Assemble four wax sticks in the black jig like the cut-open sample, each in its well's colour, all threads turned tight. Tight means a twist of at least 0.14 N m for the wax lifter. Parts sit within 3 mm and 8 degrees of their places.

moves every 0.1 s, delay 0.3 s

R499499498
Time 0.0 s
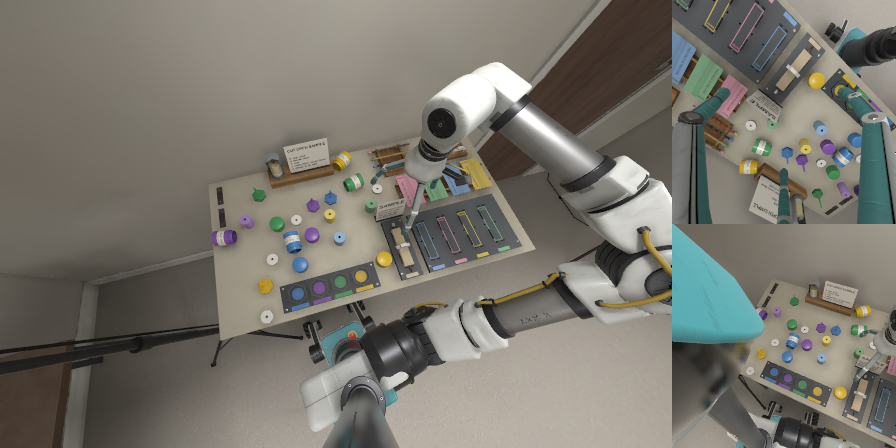C569 R551636317500600500409500458175t500404700i583548700m417548700e617576258

hold
R499500499
Re502498503
Re503495502
Re503491502
Re503490502
Re504488503
Re504486503
Re504484503
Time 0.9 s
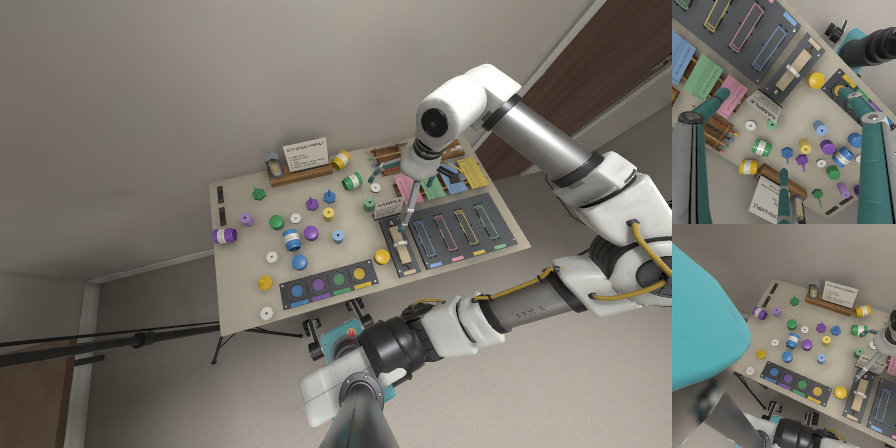C569 R549639320500600500409500458175t500404700i583548700m417548700e616578261

Re504482503
Re504480503
R500500499e504479504
Re504478504
Re504478505
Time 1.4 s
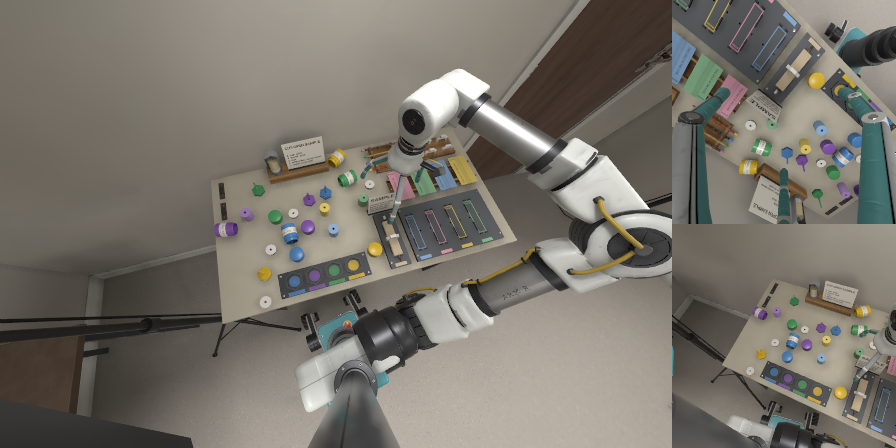C569 R544649331500600500409500458175t500404700i583548700m417548700e612579272

Re503478505
Re503478505
Re503479505
Re503479506
Re503479506
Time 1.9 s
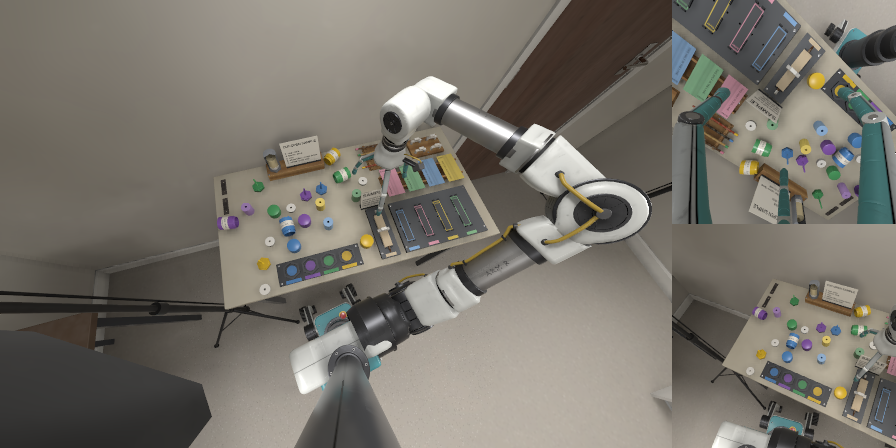C569 R539660341500600500409500458175t500404700i583548700m417548700e607582284

Re503479507
Re502479507
Re502479507
Re502480508
R499498498e502480508
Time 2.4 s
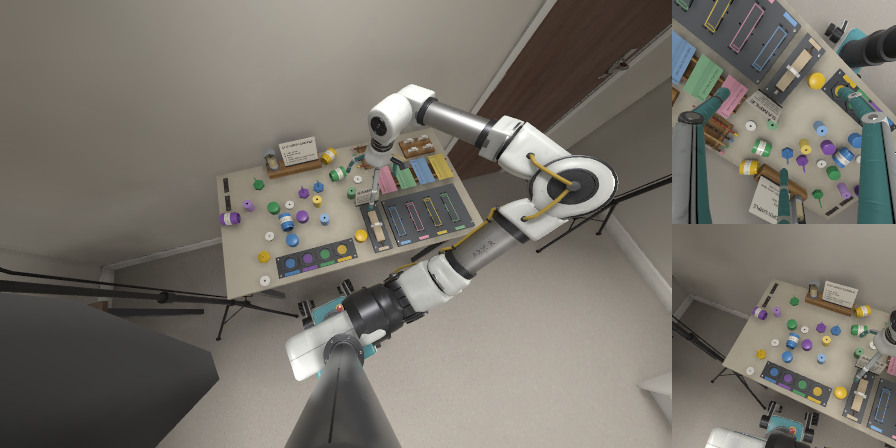C569 R535672351500600500409500458175t500404700i583548700m417548700e603584295

Re502482507
Re501485506
Re502488506
hold
Re502493504
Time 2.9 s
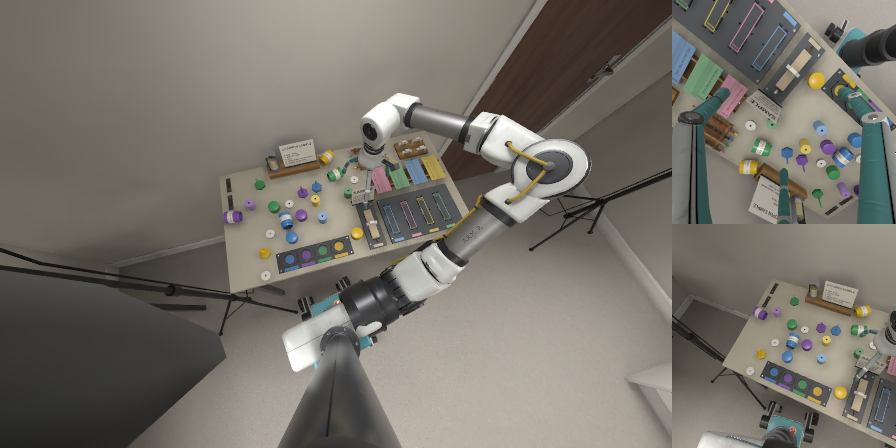C569 R532682357500600500409500458175t500404700i583548700m417548700e599585304

hold
R500497499
Re503499502
hold
R499498498
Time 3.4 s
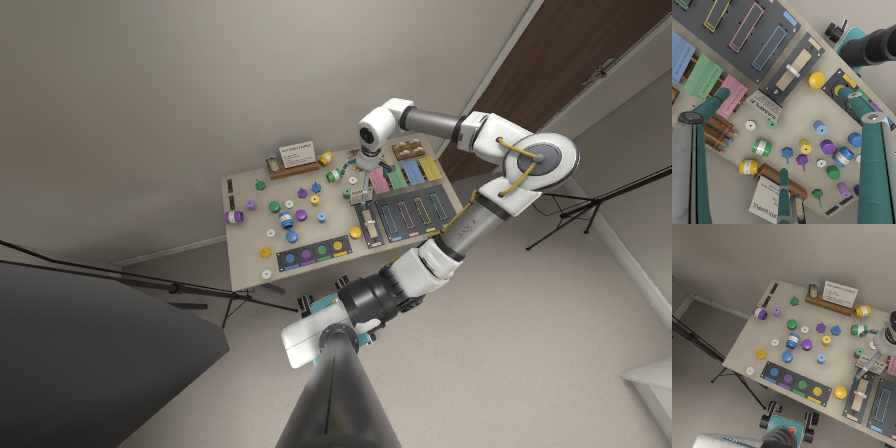C569 R531688359500600500409500458175t500404700i583548700m417548700e598586308

hold
hold
hold
hold
R500498498
R502499495500499500500e508508500
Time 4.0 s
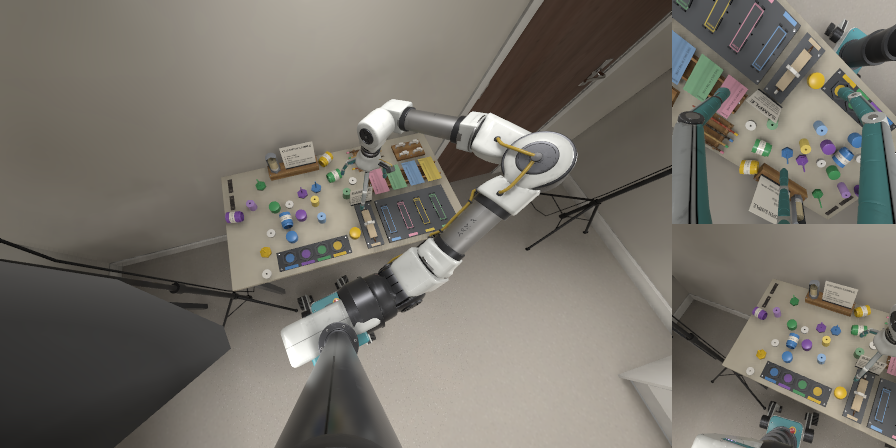C569 R531689359500600500409500458175t500404700i583548700m417548700e598586308

R505501492499498500500e514513500
R509502487498497500500e521521501
R512504484497496500500e527527501
R515505481496495500500e532534501
R517506479496494500500e536542501
R519508477496493500500e538549500
R521510477497492500500e539556499
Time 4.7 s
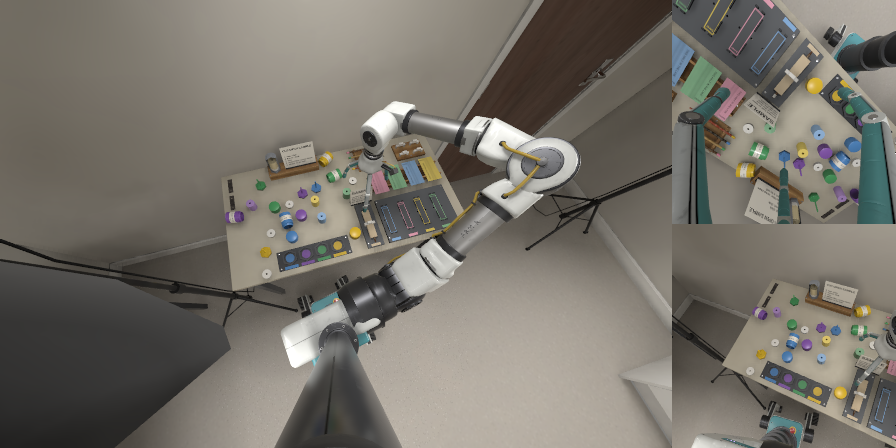C569 R534690355500600497411499455175t500404700i583548700m417548700e606593308

R521511477498492500500e538562498
R520511479499492500500e534568499
R519512481500493499500e530571499
R517513484501494499500e525573499
R515514486502495499500e520573498
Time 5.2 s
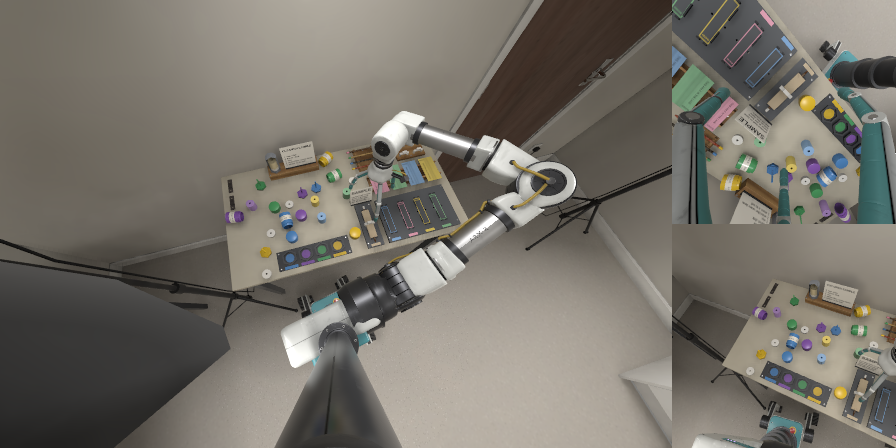C569 R542694347500600493416496446175t500404700i583548700m417548700e621615308

R513513488502496500500
R511512490503497500500
R509511491503497500500
R506510493503498500500
R504509495503499499500
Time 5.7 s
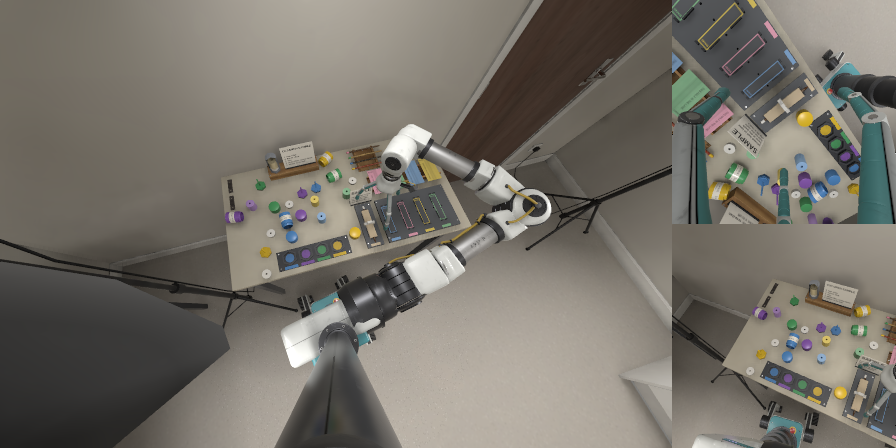C569 R549699341500600495421497439175t500404700i583548700m417548700e628643307

R502507496
R501505497502500499500e497535499
Re497530498
R499500498501500500500
hold
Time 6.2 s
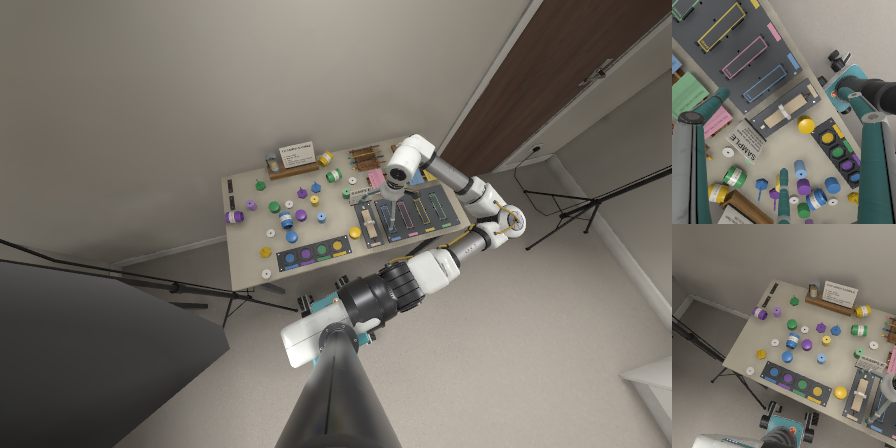C569 R552703339500600499422499438175t500404700i583548700m417548700e628658307

hold
hold
hold
hold
hold
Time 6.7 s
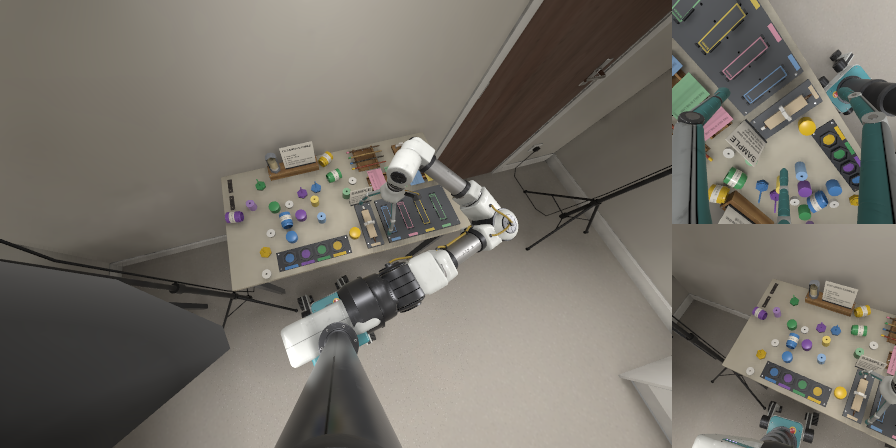C569 R552704339500600500422500438175t500404700i583548700m417548700e628663307

R497497498
hold
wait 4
Re498515500
Re495520502
hold
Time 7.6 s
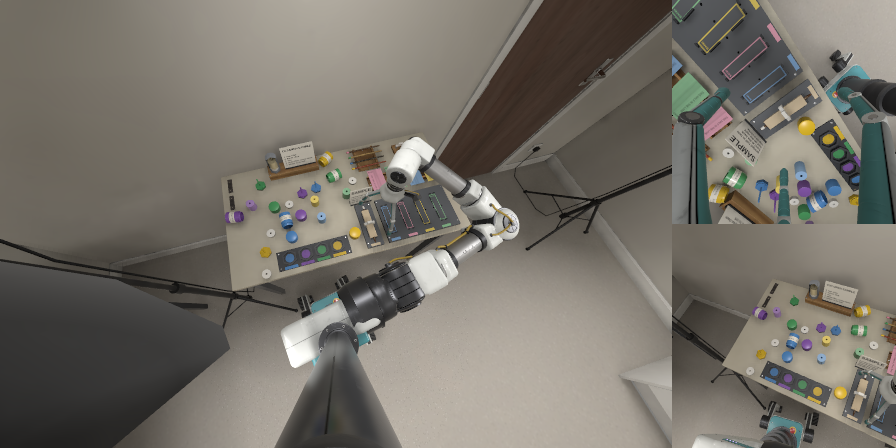C569 R552704339500600500422500438175t500404700i583548700m417548700e628662307

R495497499t500504500i496498500m504498500
R488494497500498500500t500510500i491495500m509495500
R483492495500497500500t500512500i490494500m510494500e497484509
R480493494500497500500t500511500i491494500m509494500e487513518
R477495494500496501500t500511500i491495500m510495500e479533524
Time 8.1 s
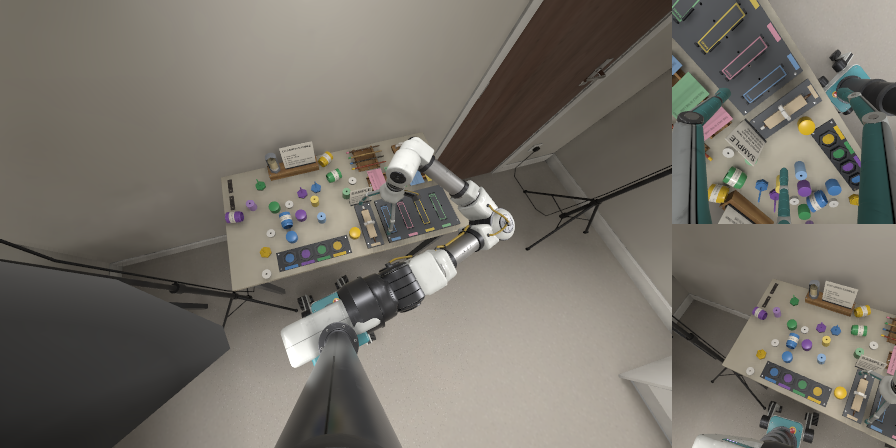C569 R551704339500600500422500437168t500409700i578545700m422545700e627662308

R475497495500496501500t500511500i490495500m510495500e477529525
R476497495501496500500t500511500i490495500m510495500e481511521
R477497494501496499500t500511500i491494500m509494500e486499518
R472499492500496500500t500511500i491494500m509494500e483497520
R461501490500494500500t500511500i490494500m510494500e475498528
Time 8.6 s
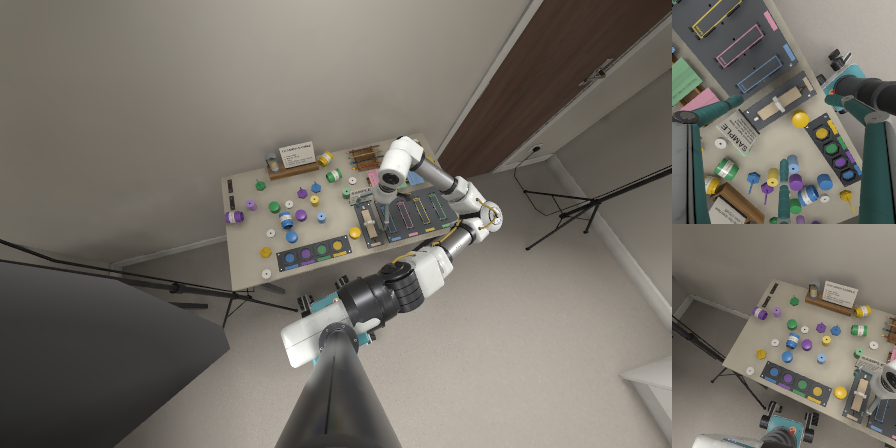C569 R543702337500600500426500433131t500428700i562536700m438536700e620668317

R451503487500492500500t500511500i490495500m510494500e464500536
R440506484500490500500t500511500i490495500m510494500e453502542
R430508482500488500500t500512500i490494500m510494500e441504546
R423510480500487501500t500512500i490494500m510494500e429507545
R419511479500486501500t500512500i490494500m510494500e421509542
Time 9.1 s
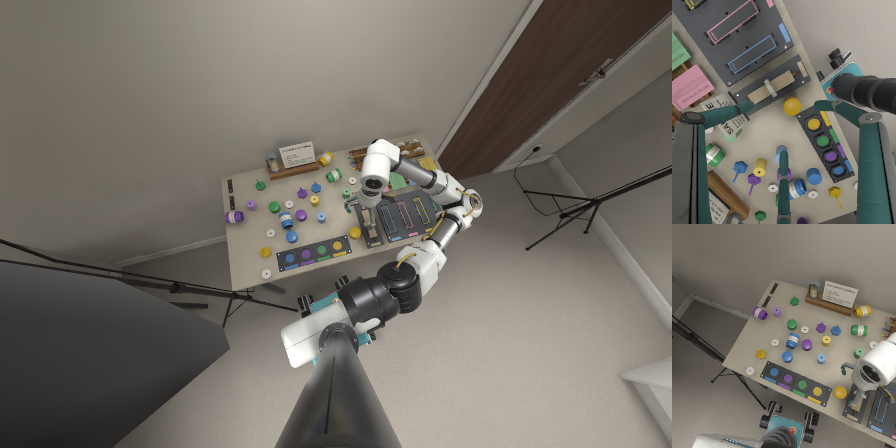C569 R530703334500600500431500428098t500445700i549528700m452528700e610669327

R419512478500486501500t500512500i490494500m511494500e416510534
R419513478500486500500t500512500i489494500m511494500e415511527
R419513478500486500500t500513500i489494500m511494500
R418513478500485501500t500513500i489494500m511494500
R418513479500485501500t500512500i489494500m511494500e424495509
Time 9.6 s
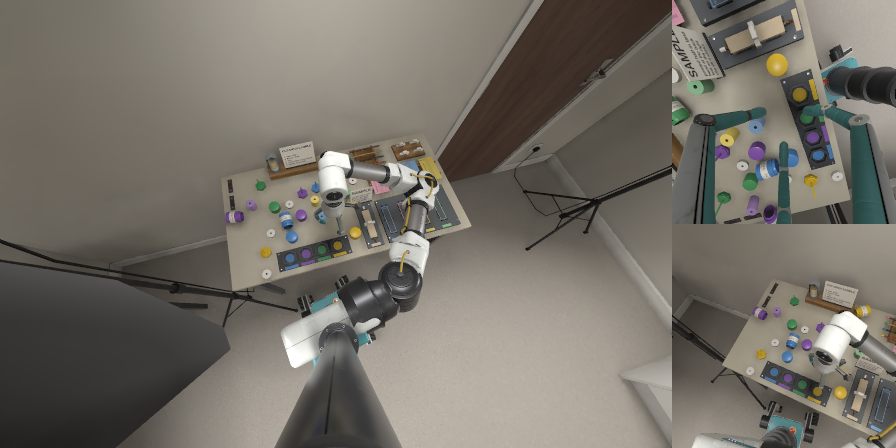C569 R499708326500600500445500416061t500464700i533519700m468518700e579673346

R418514478501486501500t500506500i495497500m505497500e430475508
R419514479501486501500t500503500i495497500m505497500e436456507
R420515479501486501500t500504499i495497499m505497499e438449503
R420517480500486501500t500510497i489493496m511493496e435462495
R421518481500486502500t500502499i497498499m503498499
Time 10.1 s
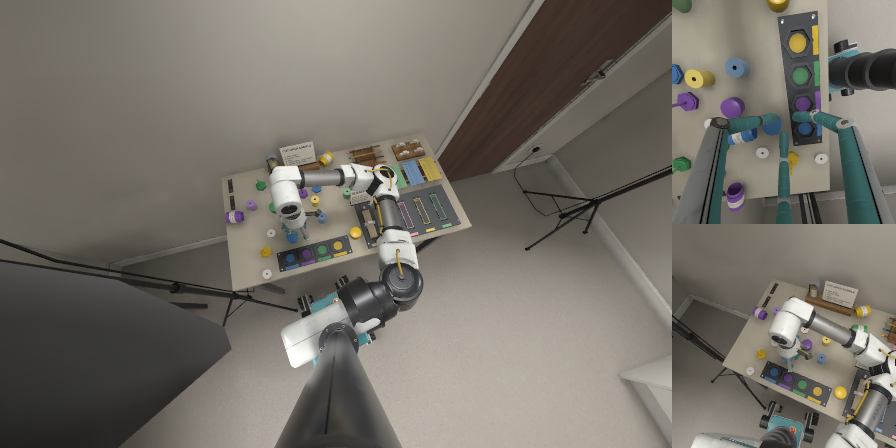C569 R466714318501600499464500407027t500482700i518511700m482510700e544673352

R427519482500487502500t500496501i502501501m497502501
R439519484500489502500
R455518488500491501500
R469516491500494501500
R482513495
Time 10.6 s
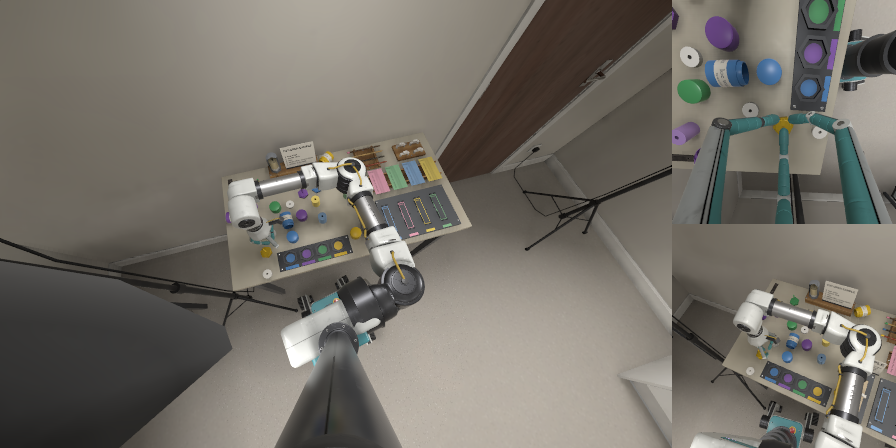C569 R436721310501600500482500402018t500484699i513508699m487508699e517659350

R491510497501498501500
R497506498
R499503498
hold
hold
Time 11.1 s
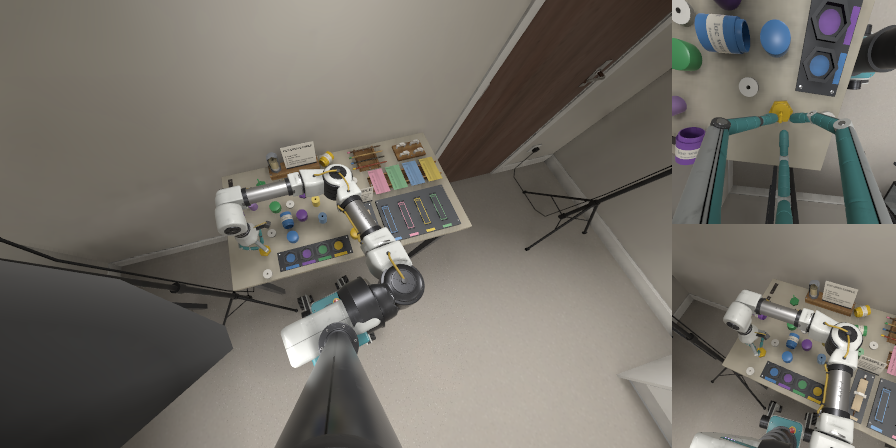C569 R426728308500600500490500401021t500483700i515508699m485509699e506662345

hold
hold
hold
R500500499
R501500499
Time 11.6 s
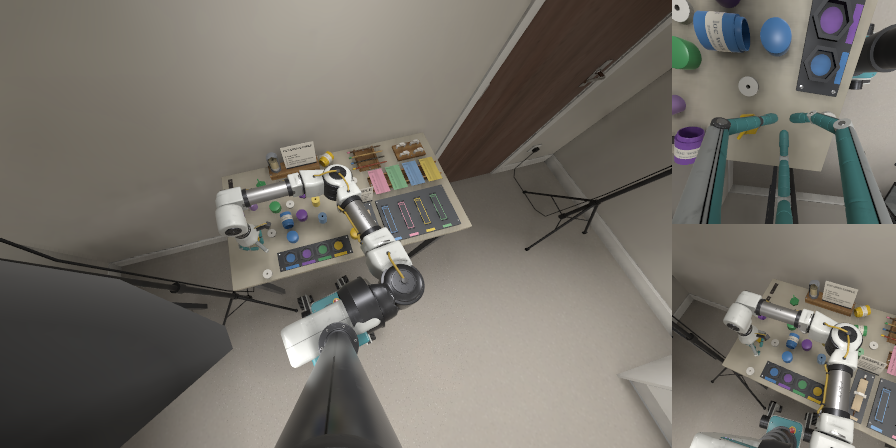C569 R425728308500600500490500401021t500483700i515508699m485509699e506662345

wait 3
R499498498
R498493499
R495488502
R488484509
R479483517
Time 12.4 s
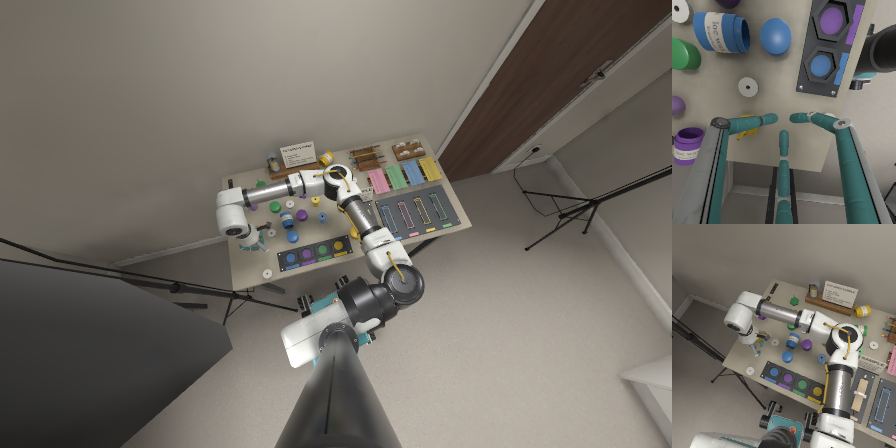C569 R426728308500600500490500401021t500483700i515508699m485509699e506662345

R468486526
R461492531
R463500530
R469507525
R480511516
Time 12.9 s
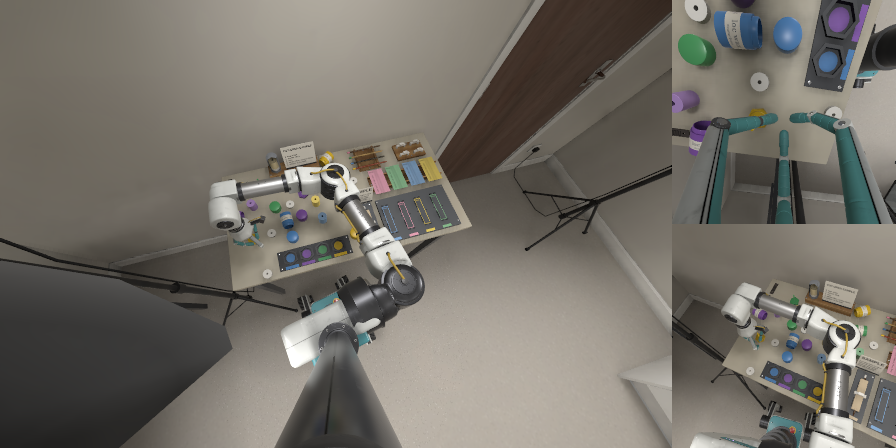C569 R420723313500600500490500401021t500483700i515508699m485509699e503659344

R489513509
R495511503
R498509501
hold
R499503499
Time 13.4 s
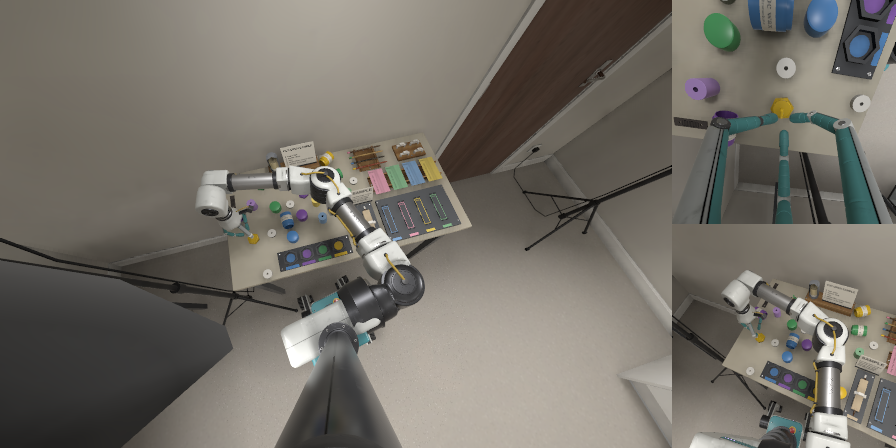C569 R409725322500600500490500401021t500483700i515508699m485509699e496658340

hold
hold
hold
R500505498
R499512498
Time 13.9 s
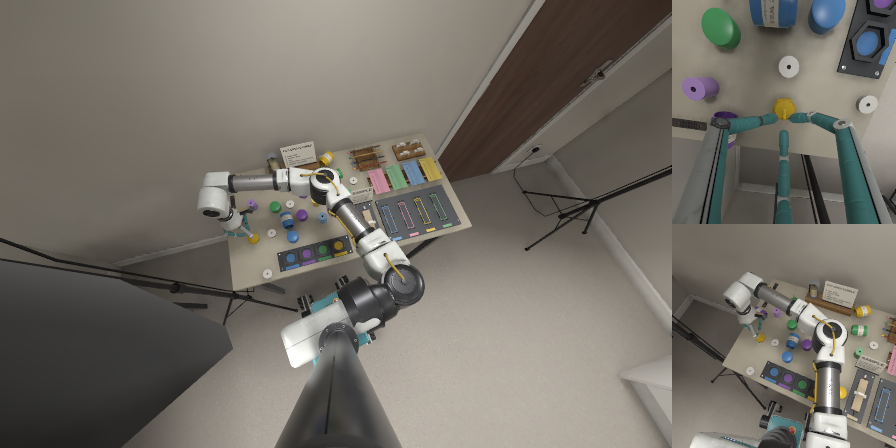C569 R408728323500600500490500401021t500483700i515508699m485509699e496660340

R499525498
R499534498
R499533498
R500526499
R500516499
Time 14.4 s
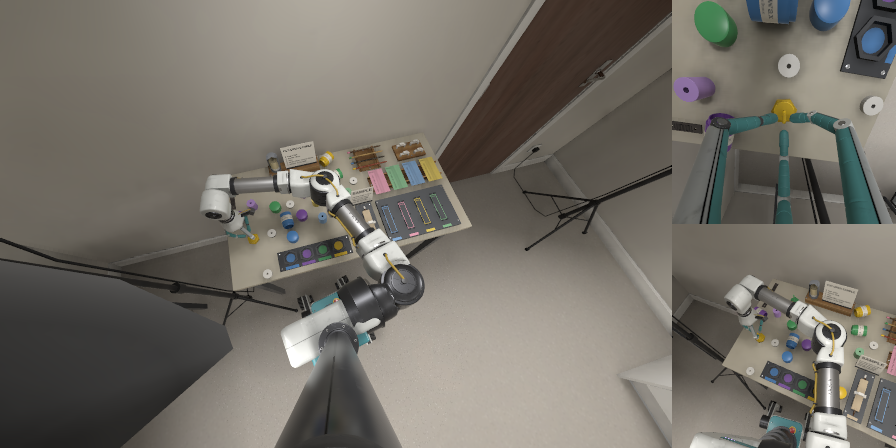C569 R408735323500600500490500401021t500483700i515508699m485509699e496663340

R500509499
hold
hold
hold
hold
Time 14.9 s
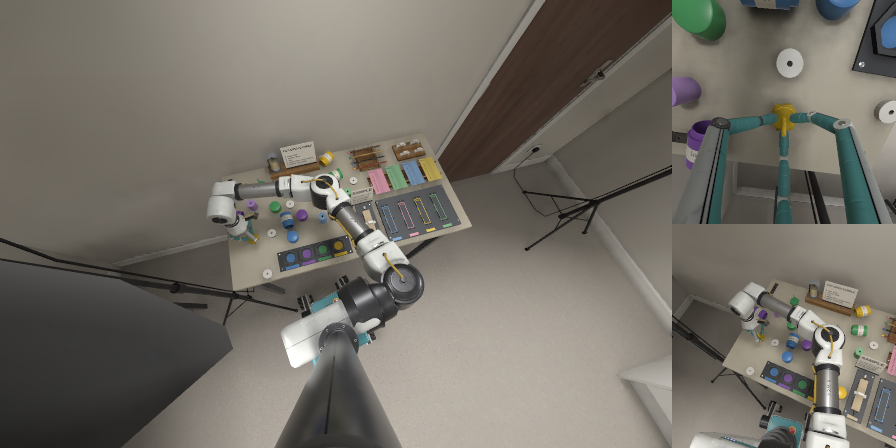C569 R408742323500600500490500401021t500483700i515508699m485509699e496667339

Rt500505500i496498500m504498500
hold
Rt500505500i496498500m504498500
Rt500505500i496498500m504497500
Rt500505500i496498500m504497500
Rt500505500i496498500m504497500
Rt500505500i496497500m504498500
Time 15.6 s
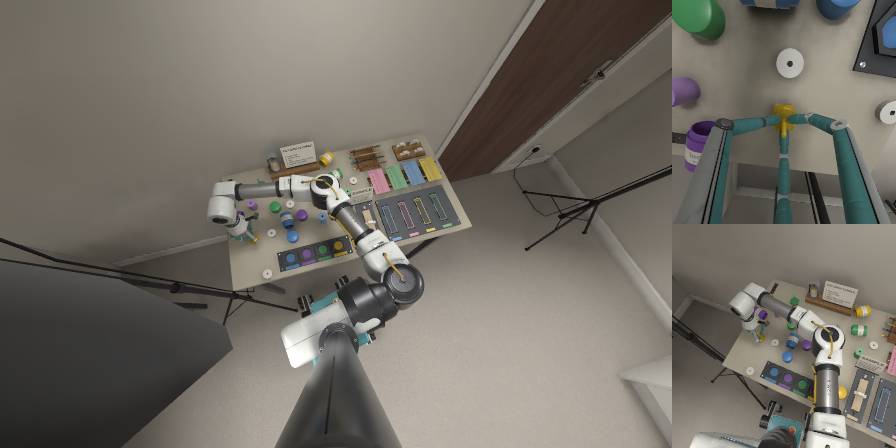C569 R408742323500600500490500401011t500488700i511506699m489507699e496667339

Rt500502499i498498499m502499499
Rt500506497i493495496m507496496
Rt500508496i489493495m511494495
R500495498
R502487498499500500500
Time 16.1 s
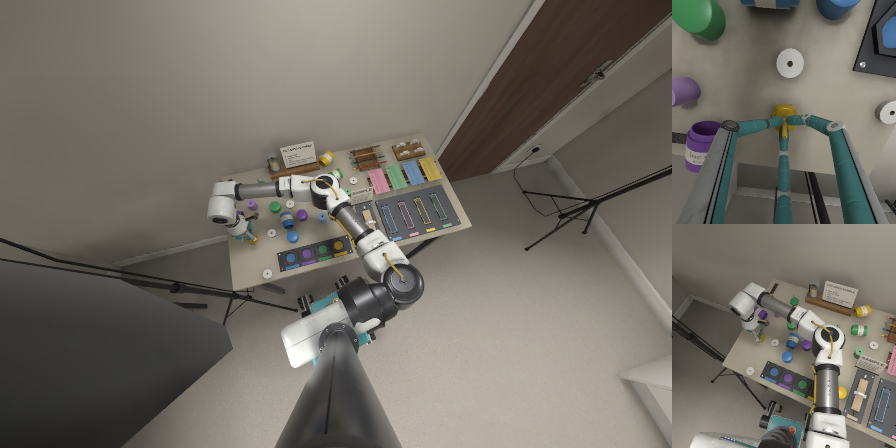C569 R408742323500600500490500401004t500492700i508505700m492504700e496667339

R512479498498501500500
R527473498497502501500
R545471497496503501500
R562471497495504501500
R574474495494505501500
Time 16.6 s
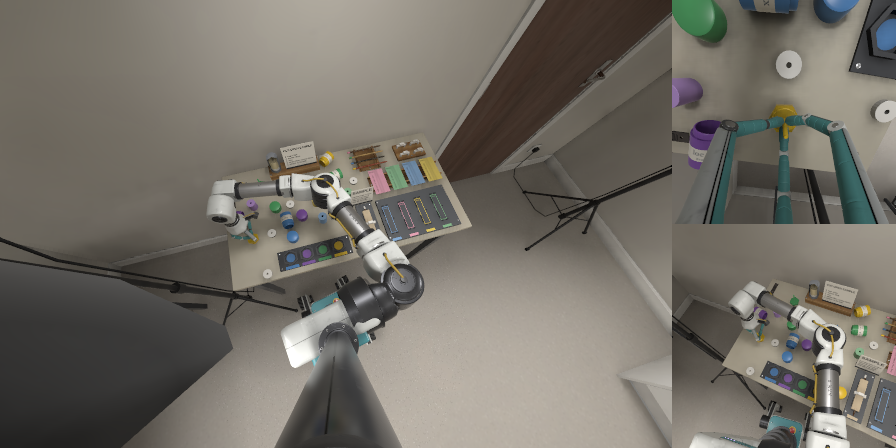C569 R410738323500600499489499401002t500493699i507505699m493504699e500665342

R579478495494505501500
R582484494493505500500
R583490495493504500500
R584496494493504500500
R584499494493505500500
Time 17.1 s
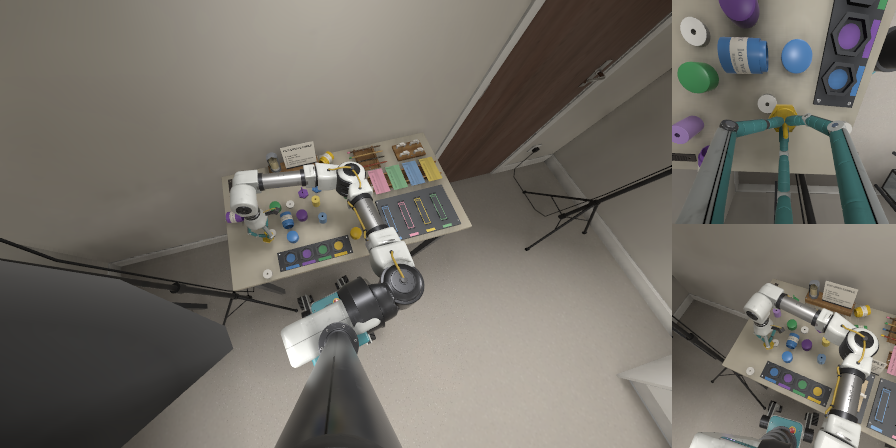C569 R433729321497600493484493402002t500493699i507505699m493504699e521664351

R584501494493505500500
R584502494493505499500i489494495
R583504494493504499500
R583507494493504499500
R576509494494504500500
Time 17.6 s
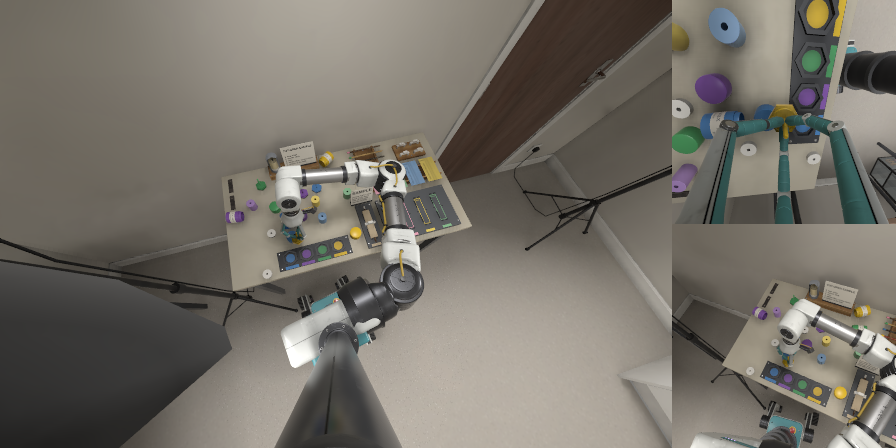C569 R470727319494598483477483404002t500493699i507505699m493504699e563668352

R565511495495504500500
R549512495496503500500
R533513497497502499500
R519512498498501499500
R509510498
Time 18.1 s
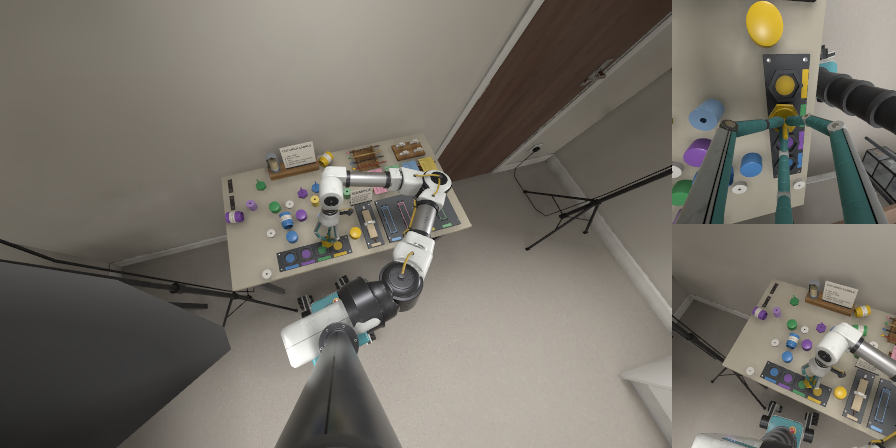C569 R500730317492597476472475408002t500493699i507505699m493504699e595667340

R503507499499500499500
hold
hold
R499500498
hold
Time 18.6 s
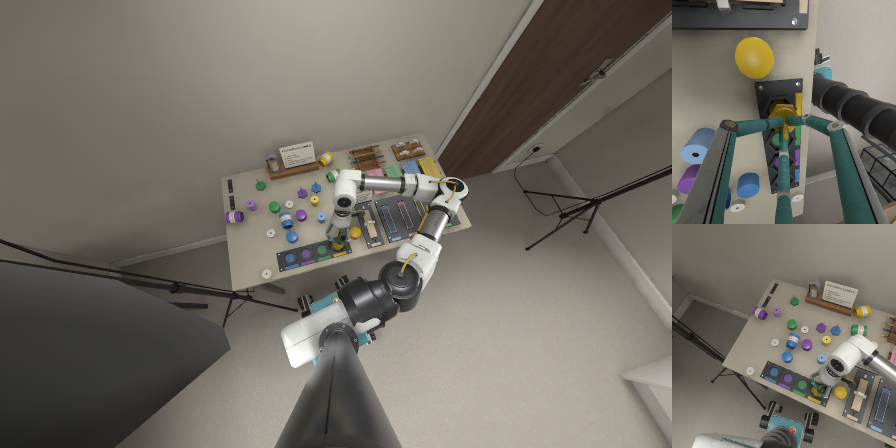C569 R506735316493596473470472409002t500493699i507505699m493504699e600668336

hold
R499500499501499500500
R498502499501497499500
R498504499502495497500
R498505499
R499505499501497498500
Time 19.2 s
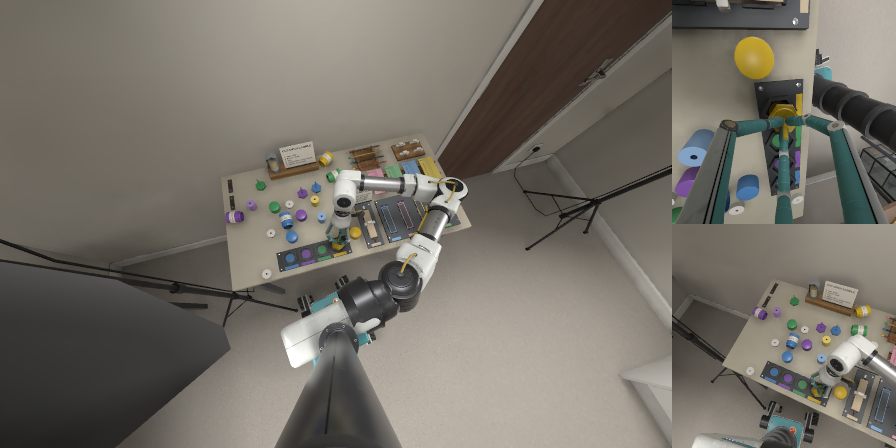C569 R506736317493596473471473408002t500493699i507505699m493504699e599668337

R499504499
R500503499t500506498i489495496m511496496
R500501501
R500500502
R501499503
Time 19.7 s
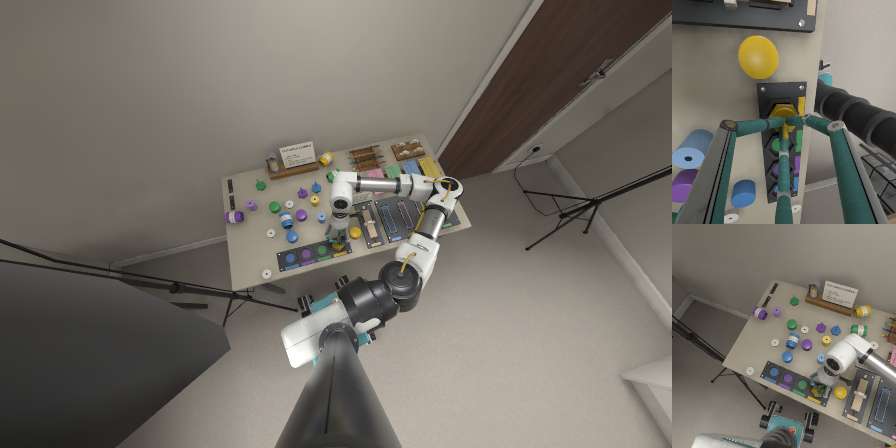C569 R506738317497597474474474407002t500493699i507505699m493504699e597669338

R501499503
R500499500505500499500
R498500495510500497500
R497501492515500496500
R496502490516500496500
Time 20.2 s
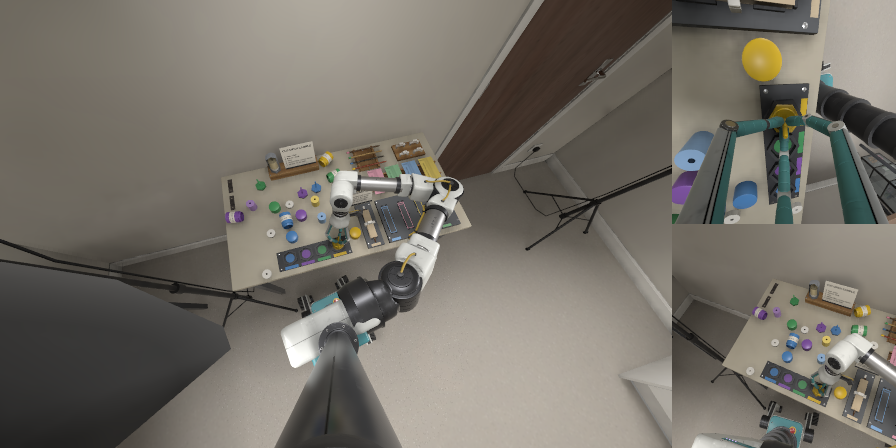C569 R507738318497597474474474407003t500494699i507505699m493505699e597669338

R497503491516500496500
R497503491515500496500
R497503492511500497500
R498503494
R499503496
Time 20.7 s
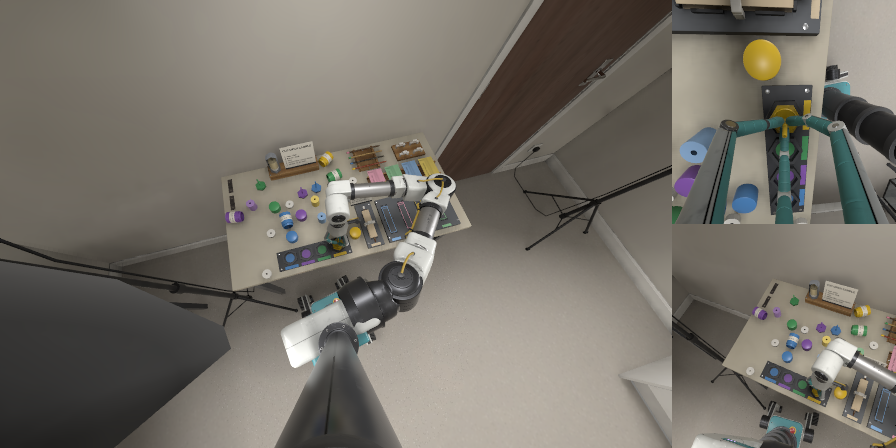C569 R506739317502600495474496404003t500494699i507506699m493505699e590670342

R500503496i489493495m511494496
hold
hold
hold
Rt500504499i493496498m506497498
